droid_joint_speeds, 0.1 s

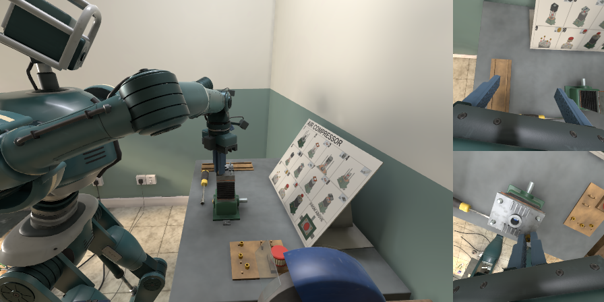R joints 111 6 -106 85 -68 79 36, 440 37 176, -1 0 -100, 62 -79 0, 9. L joints 91 72 -78 116 -101 76 34, 491 309 212, 49 -9 -87, -18 -98 0, 98. Torso joints 392. Base. Camera 432 -598 497, 4 92 -38, 100 -5 -1

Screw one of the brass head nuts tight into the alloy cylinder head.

[0.17, -0.05, -0.21, 0.01, 0.19, -0.17, 2.13, 0.94, 0.00, 0.00, 0.00, 0.00, 0.00, 0.00, 0.00, 0.10, 0.000, 0.000, 0.000, 0.00]
